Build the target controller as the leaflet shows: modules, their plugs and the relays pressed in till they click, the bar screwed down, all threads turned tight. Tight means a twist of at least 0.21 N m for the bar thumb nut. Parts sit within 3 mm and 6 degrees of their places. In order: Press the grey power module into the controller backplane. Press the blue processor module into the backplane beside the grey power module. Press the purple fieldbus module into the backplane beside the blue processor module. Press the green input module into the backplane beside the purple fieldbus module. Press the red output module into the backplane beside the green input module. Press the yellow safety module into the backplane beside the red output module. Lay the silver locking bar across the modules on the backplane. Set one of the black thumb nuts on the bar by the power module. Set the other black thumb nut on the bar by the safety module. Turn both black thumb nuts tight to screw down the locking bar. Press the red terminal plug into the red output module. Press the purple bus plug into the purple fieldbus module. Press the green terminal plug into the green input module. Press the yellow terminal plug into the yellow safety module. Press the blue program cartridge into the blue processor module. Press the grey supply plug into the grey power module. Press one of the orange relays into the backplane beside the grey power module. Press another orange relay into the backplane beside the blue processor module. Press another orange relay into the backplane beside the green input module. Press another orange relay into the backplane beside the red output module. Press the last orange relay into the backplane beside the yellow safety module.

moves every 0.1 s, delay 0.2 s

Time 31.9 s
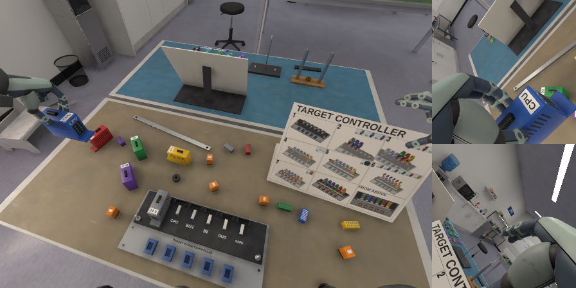C553 R605579323478577560474436572081t513489603i520589604m505590605r491534556e622597223 L413582329497600494466494406029t513484604i519443605m505442605r491464547e380543250 E500553

L548500473499520501500e501500504
L547500473499520501500e502498506
L547500473499519500500e504496508
L547500474499519500500e505495511
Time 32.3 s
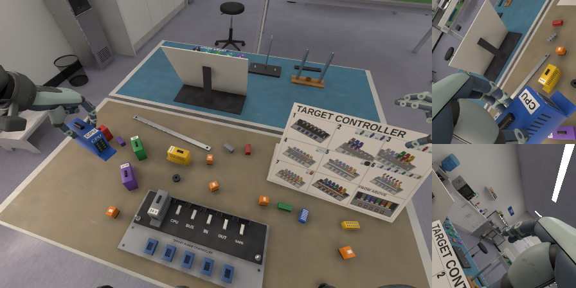C553 R605579323478577560474436572081t513489603i520589604m505590605r491534556e622597223 L430582320494600494444492417029t513484604i519443605m505442605r491464547e381542251 E500553

L547500474499520500500e508493514
L548499473499520501500e511489514
L547503474499519501500
L544510475499519501500
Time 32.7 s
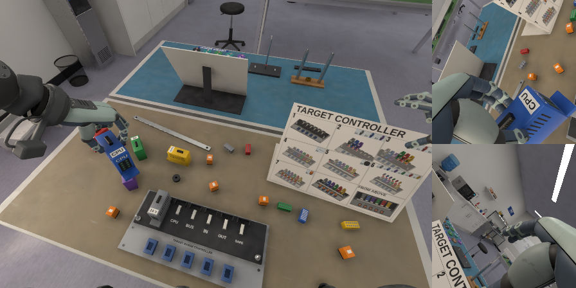C553 R605579323478577560474436572081t513489603i520589604m505590605r491534556e622597223 L452583308491599495421490439029t513484604i519443605m505442605r491464547e384539256 E500553

L537521479499520500500
L526535485499519500500
L515547492499519501500
L505552497500519501500
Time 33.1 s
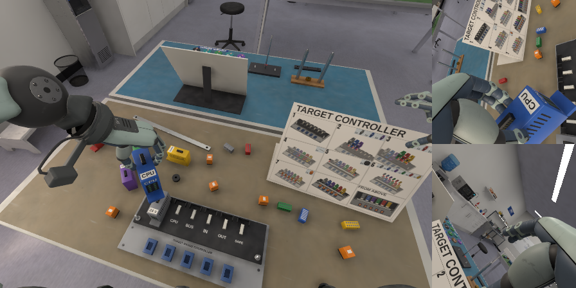C553 R604579323478577561474436572081t513489603i520589604m505590605r491534556e622597223 L468591299488599496408487463029t513484604i519443605m505442605r491464547e388536263 E500553

L500552500500519501500
L499553499500519501500t501477493
L499552499501519501500
L499552499501519501500
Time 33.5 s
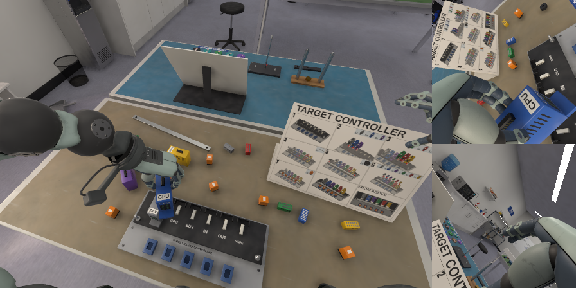C553 R605579323478577560474436572081t513489603i520589604m505590605r491534556e622597223 L469610298485599499402485487029t513484604i519443605m505442605r491464547e391542273 E500553

L499549500501520501500
L499542500500519501500
L499534499500515501500
L499526499501510501500
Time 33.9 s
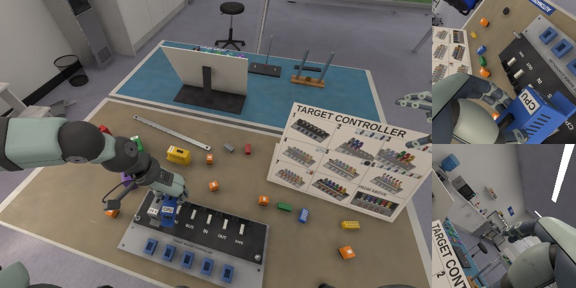C553 R605579323478577560474436572081t513489603i520589604m505590605r491534556e622597223 L469631298485599503402484515029t512483604i519443605m505442605r491464547e396549284 E500553

L499516499
hold
hold
L499499499
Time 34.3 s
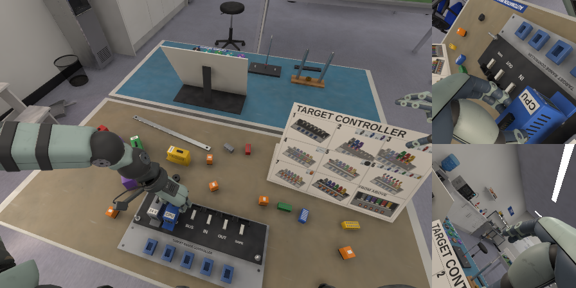C553 R605579323478577560474436572081t513489603i520589604m505590605r491534556e622597223 L469641298484599505405483527029t512483604i519443605m505442605r491464547e398552288 E500553

hold
L499501500499501500500
L499504502497501500500
L499507503497500499500
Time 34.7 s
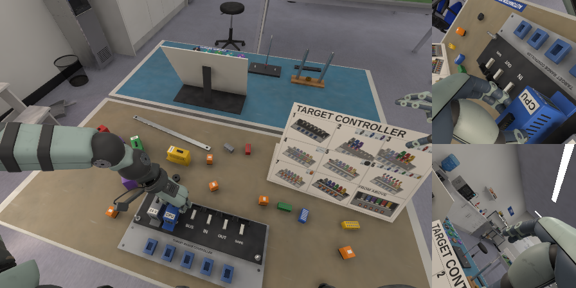C553 R605579323478577560474436572081t513489603i520589604m505590605r491534556e622597223 L469642299484599505405483528029t512483604i519443605m505442605r491464547e398553288 E500553

L499508501
L500506499500500500500
L502503498
L501501499499500497500
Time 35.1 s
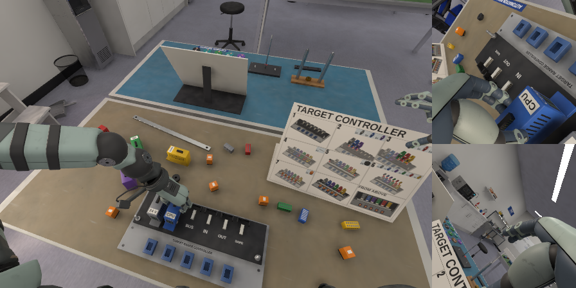C553 R605579323478577560474436572081t513489603i520589604m505590605r491534556e622597223 L469645299485599502405485528029t512483604i519443605m505442605r491464547e399555289 E500553

L496500500498500492500
L492500501498500490500
L491501502498500491500
L494502502498500494500
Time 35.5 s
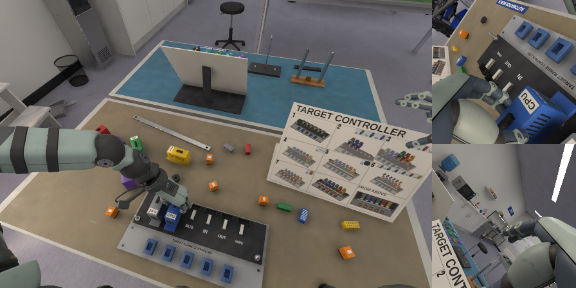C553 R604579323478577560474436572081t513489603i520589604m505590605r491534556e622597223 L469645299493600500404493528029t512484604i519443605m505442605r491464547e395557287 E500553

L497504500
L499506500e498508501
L499509499e499509502
L498509498e499505502
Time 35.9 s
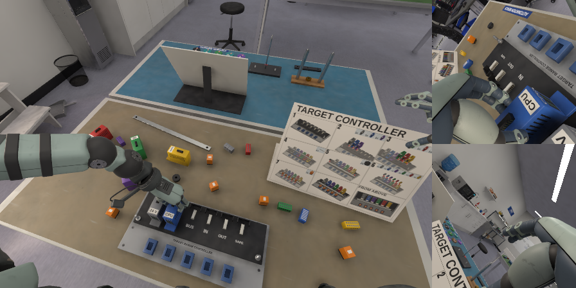C553 R605579323478577560474436572081t513489603i520589604m505590605r491534556e622597223 L468647300498600498404499528028t512484604i519443605m505442605r491464547e393561286 E500553

hold
hold
hold
L498508498501499500500t504462485i498520493m500517493r500500501
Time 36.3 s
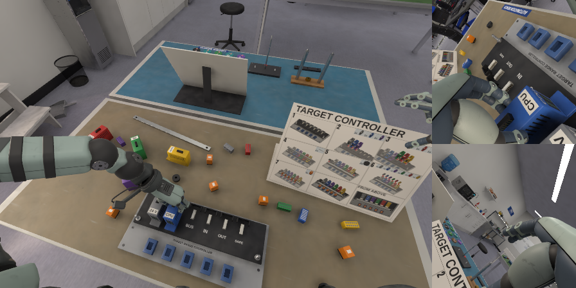C553 R604580323478577560474436572081t513489603i520589604m505590605r491534556e622597223 L468648300499600499404499528028t512484604i519443605m505443604r491464547e393562286 E500553

L497511497501499499500t508448469i497529487m499526487
L496514496t509446465i496531485m499527485
L496515497500500500500t510446464m498528485
L497512497t510446464r500500499
hold
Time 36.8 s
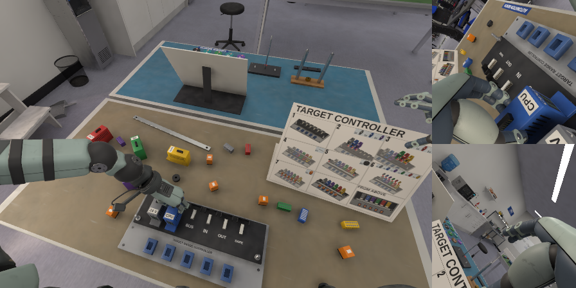C552 R604580323478577561474436572081t513489603i520589604m505590605r491534556e622597223 L468650301500600501404500527027t511483604i520444605m505444604r491464548e392563286 E500553

hold
hold
L498506498t508449471i496527488m499524488
L499500499500500500500t507453476i496524490m499522490
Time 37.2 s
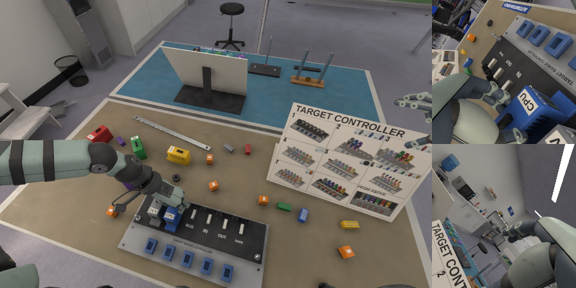C552 R604580324478576561474436572081t513489603i520589604m505590605r491534556e622597224 L468650301500600501404500527027t512484604i520445605m505444604r491464547e392563286 E500553

L499498499t506456479i497522491m499520491
L500497499t506459482i497521492m500519491
L500497499t505460483i496520492m501519491
Lt505461485i496519493m501518492
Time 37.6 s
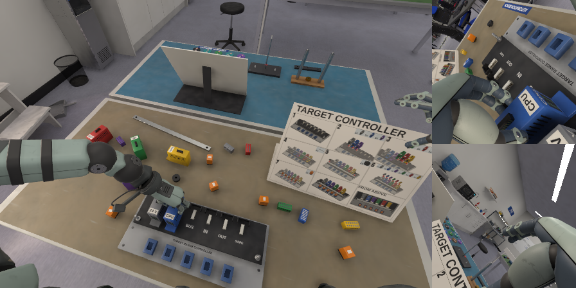C553 R605579323478577560474436572081t513489603i520589604m505590605r491534556e622597223 L468649300500600501404500527028t512484604i520444605m505444605r491464547e392562285 E500553

Lt504462485m498517492
Lt504463486m497517493
Lt503471491i498514495m498513495
L500499499t501490499i500505499m500505499
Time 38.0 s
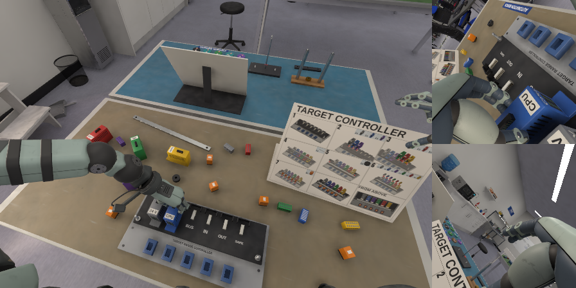C553 R605579323478577560474436572081t513489603i520589604m505590605r491534556e622597223 L468649300500600501404500527028t512484604i519444605m506444605r491464547e392562285 E500553

L500500500t501500500i501500500m501500500
Lt501500500i501499500m501499500
Lt500500499i500499500
L499499499i500499500m501499500
L499497499t500502500i500497500m501497500
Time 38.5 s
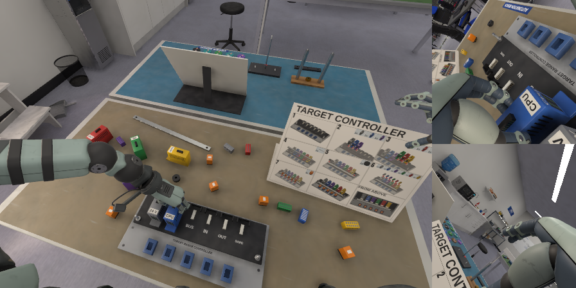C553 R605579323478577560474436572081t513489603i520589604m505590605r491534556e622597223 L468649300500600501404500527033t513487604i520442606m507442605r491464547e392562285 E500553

L497487499t500504500i500494500m500493500r500501502
L493477500500499499500t500503500i500493500m499493500r500501504
L486471503499496498500t500500501m498495500r500500505
L478470505499491496500t500498501r500501505
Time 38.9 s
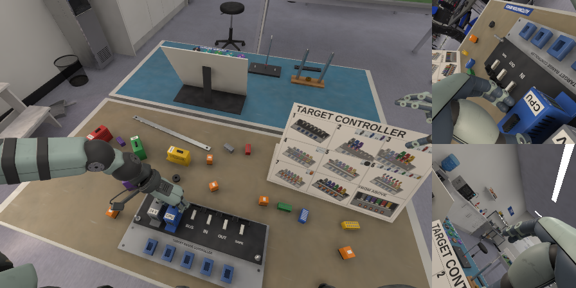C553 R605580323478577560474436572081t513489603i520589604m505590605r491534556e622597223 L467644300501600501404500527041t512490604i520437606m507436605r492465548e390560282 E500553

L472472507498487494500t500497500r500501504
L469474507498485492500r500501503
L468475508499484492500r500501502
L468475508500483492500
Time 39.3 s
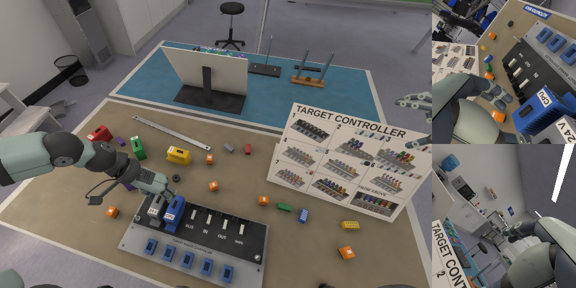C553 R605579323478577560474436572081t513489603i520589604m505590605r491534556e622597223 L457632304509600500401509510041t513488605i520435606m506434605r492466554e380560267 E500553

L468474508500483492500r500500501
L469475508500483493500
L468475508501483493500
L469475507502484492500
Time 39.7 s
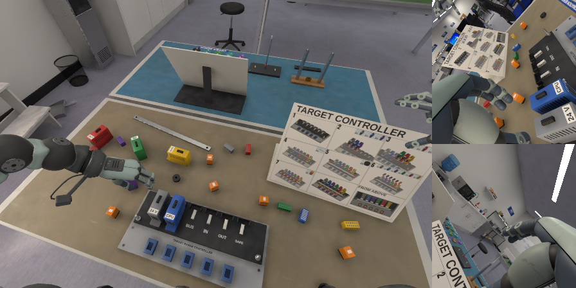C553 R605579323478577560474436572081t513489603i520589604m505590605r491534556e622597223 L443621308521598504404521483040t513487604i520435606m506434605r492466555e373568249 E500553

L468474508502483492500
L468475507502483493500
L468475507503483493500
L469475507504483493500
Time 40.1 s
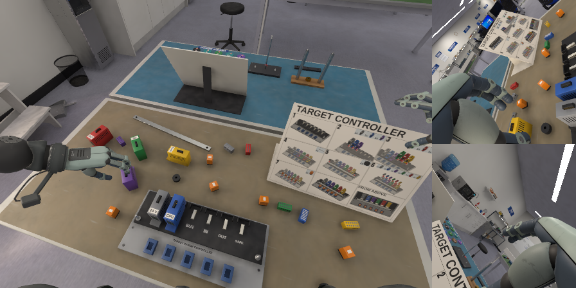C553 R605579323478577560474436572081t513489603i520589604m505590605r491534556e622597223 L430610312529595513414532461040t513487604i520435606m506434605r492466555e372579237 E500553

L470475507504483493500
L470475507504484494500
L469475507504484494500
L469474508505483494500
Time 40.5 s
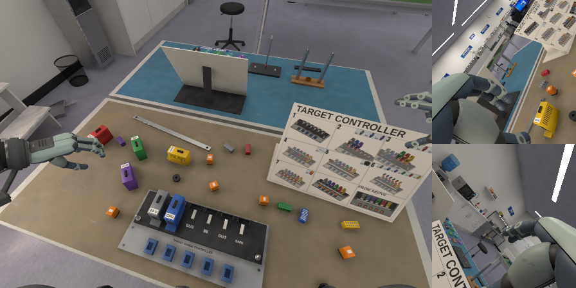C553 R605579323478577560474436572081t513489603i520589604m505590605r491534556e622597223 L418600316533590526429543444040t513487604i520435606m506434605r492466555e373587231 E500553

L470474507506483494500
L470475507506483495500
L472477506506483495500
L474478505506483495500
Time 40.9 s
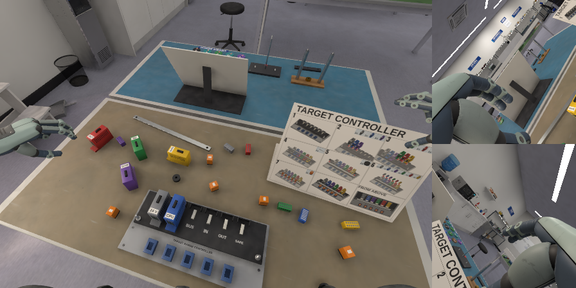C553 R605579323478577560474436572081t513489603i520589604m505590605r491534556e622597223 L407590320533586540445551434040t513487604i520435606m506434605r492466555e374591228 E500553

L478480504507483496500
L482484503507484497500
L486488502506487497500
L489490502504490498500
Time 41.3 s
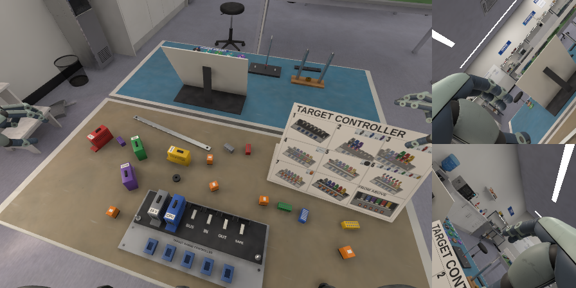C553 R605579323478577560474436572081t513489603i520589604m505590605r491534556e622597223 L397582323527580555466561428040t513487604i520435606m506434605r492466555e376595225 E500553

L494494501502494499500
L498498500501498500500
hold
hold
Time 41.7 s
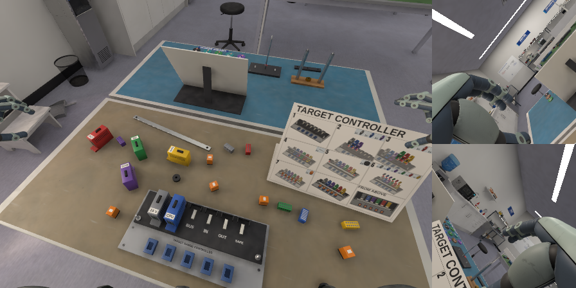C553 R605579323478577560474436572081t513489603i520589604m505590605r491534556e622597223 L394579324523577560474564428040t513487604i520435606m506434605r492466555e376597225 E500553

hold
hold
L501500499
L502500499
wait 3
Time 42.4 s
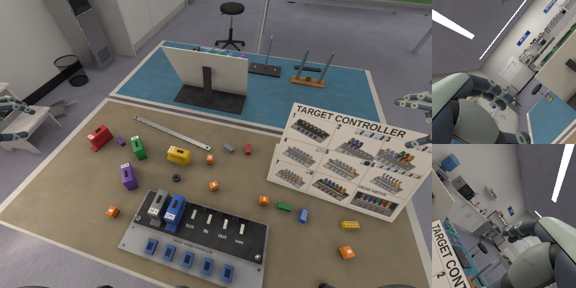C553 R605579323478577560474436572081t513489603i520589604m505590605r491534556e622597223 L395580324523577560474564428040t513487604i520435606m506434605r492466555e376597225 E500553

B500502500
B501508500
B502517500
L497501499 B504526500
B505535500
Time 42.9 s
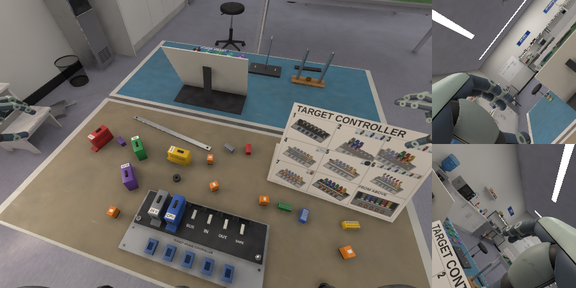C552 R604580324478576561474436572081t513489603i520589604m505590605r491534556e620597224 L394579324522577560473564428040t513487604i520435606m506434605r492466555e374597225 E500553

B506542500
B506550500
B507556500
B508561500
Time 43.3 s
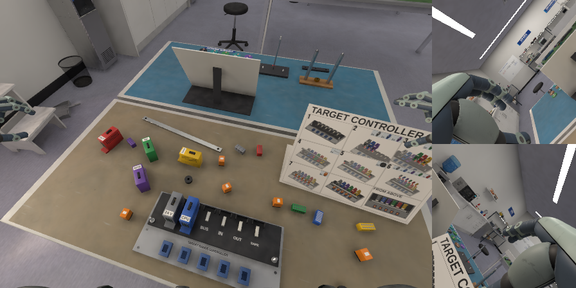C553 R604579323478577560474436572081t513489603i520589604m505590605r491534556e619597224 L394580324523577560474564428040t513487604i520435606m506434605r492466555e373597225 E500553

B509565500
B509569501
B509570501
B509571500
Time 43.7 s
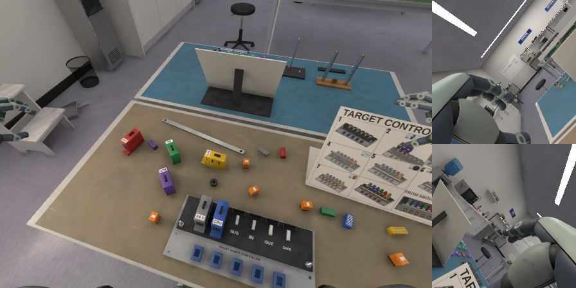C553 R604580324478577560474436572081t513489603i520589604m505590605r491534556e618597224 L394580324522577560473564428040t513487604i520435606m506434605r492466555e372597225 E500553

B509569500
B509567500
B509565500
B508561500
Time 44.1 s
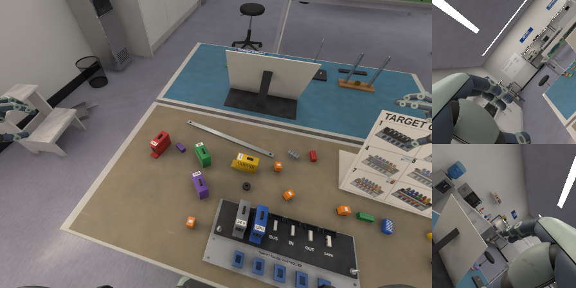C553 R605579323478577560474436572081t513489603i520589604m505590605r491534556e623597223 L395580324523577560474564428040t513487604i520435606m506434605r492466555e377597225 E500553

B507556500
B506549500
B506542500
B505534501
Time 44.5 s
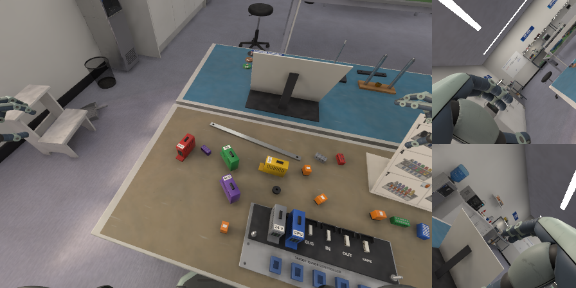C553 R605579323478577560474436572081t513489603i520589604m505590605r491534556e621597223 L395580324523577560474564428040t513487604i520435606m506434605r492466555e375597225 E500553

B504525501
B502517500
B501508499
hold
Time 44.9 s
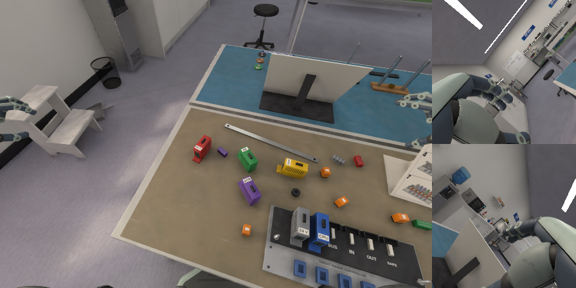C553 R605579323478577560474436572081t513489603i520589604m505590605r491534556e623597223 L395580324523577560474564428040t513487604i520435606m506434605r492466555e377597225 E500553

hold
hold
hold
hold
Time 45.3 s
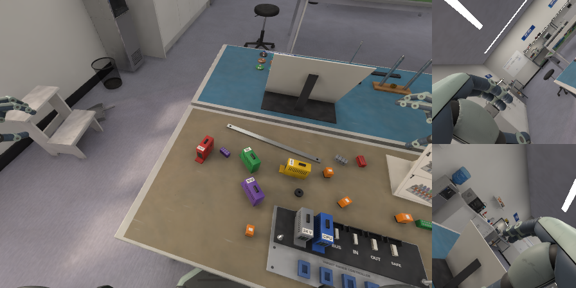C553 R605580323478577561474436572081t513489603i520589604m505590605r491534556e622597223 L395580324523577560473564428040t513487604i520435606m506434605r492466555e376597225 E500553

hold
hold
hold
R494504503499503500500t500501500i500496501m500499500
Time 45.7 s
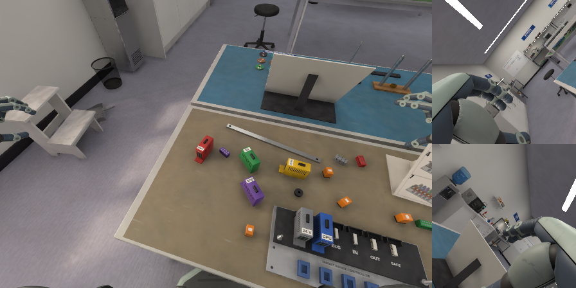C553 R605579323478577560474436572081t513489603i520589604m505590605r491534556e622597223 L395580324523577560474564428040t513487604i520435606m506434605r492466555e376597225 E500553

R487509508497506499500t500504501i500493501m500496500
R479514512496510498500t500507501i500490501m500492500
R475517515494513498500t500510501i500490500m500490500
R473519517493515499500t500511501i500496500m500489500
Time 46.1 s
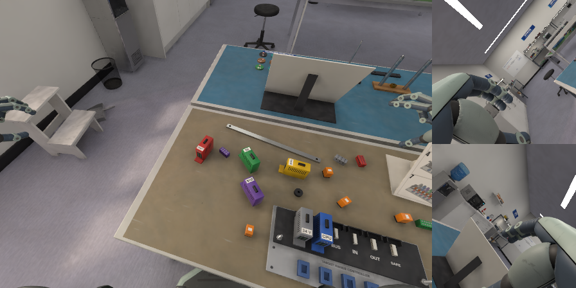C553 R601582326482578559477438575081t513492604i520583605m505587605r491534556e622596224 L395580324523577560474564428040t513487604i520435606m506434605r492466555e376597225 E500553

R472520518493515499500t500505500i500496500m500495500
R471521519493515499500t500504500i500497500m500495500
R471521519493515499500t500504500i500498500
R471521519493516500500t501525498i500488500m500487498r500500498
